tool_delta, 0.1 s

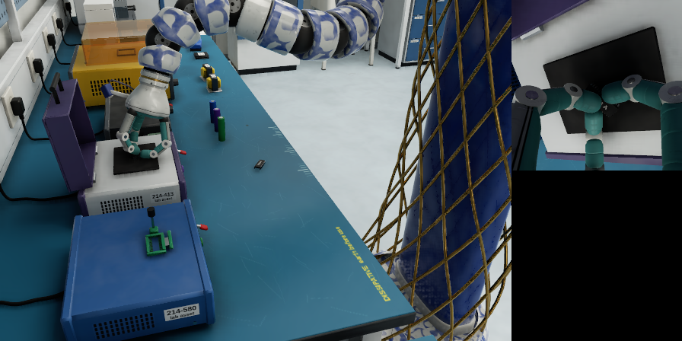R -254 445 835, -28 90 -34, 51 43 74, 8, tips 0 -4 129, 15 6 132, -15 5 132. Camera 1328, 0 50 87, 100 1 0

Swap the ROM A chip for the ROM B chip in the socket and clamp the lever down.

R500500500500500500492t500496502i496500498m504501498
